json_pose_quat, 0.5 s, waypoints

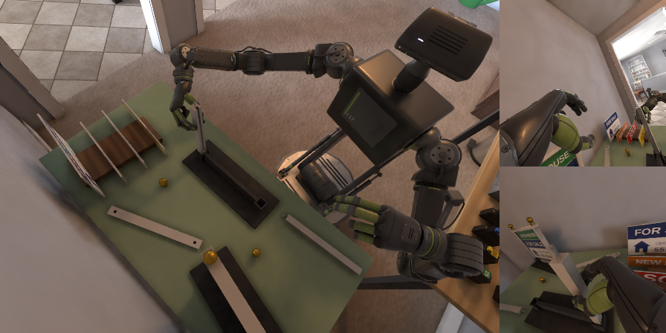R 566 -300 241, -19 79 -58, 97 23 -1, 23, tips 15 26 124, 23 64 126, 6 64 126, -10 43 56, -22 42 51. L 464 180 464, 35 -74 -57, -54 34 -77, 46, tips 15 -16 124, 24 -77 126, 6 -77 125, -10 -40 66, -21 -39 60. Base. Camera 753 171 961, -31 -31 -90, -83 56 10
{"right": {"position": [0.566, -0.300, 0.241], "rotation": [0.363, -0.551, -0.696, -0.283], "gripper": 0.023, "thumb": [0.015, 0.026, 0.124], "index": [0.023, 0.064, 0.126], "middle": [0.006, 0.064, 0.126], "ring": [-0.010, 0.043, 0.056], "little": [-0.022, 0.042, 0.051]}, "left": {"position": [0.464, 0.180, 0.464], "rotation": [0.020, -0.343, 0.818, -0.462], "gripper": 0.046, "thumb": [0.015, -0.016, 0.124], "index": [0.024, -0.077, 0.126], "middle": [0.006, -0.077, 0.125], "ring": [-0.010, -0.040, 0.066], "little": [-0.021, -0.039, 0.060]}, "base": [0.000, 0.000, 0.000]}

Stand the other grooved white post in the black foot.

{"right": {"gripper": 0.048, "thumb": [0.015, 0.015, 0.124], "index": [0.023, 0.078, 0.126], "middle": [0.006, 0.078, 0.126], "ring": [-0.010, 0.041, 0.062], "little": [-0.022, 0.040, 0.056]}, "left": {"index": [0.023, -0.078, 0.125], "middle": [0.007, -0.077, 0.125], "little": [-0.021, -0.039, 0.059]}}
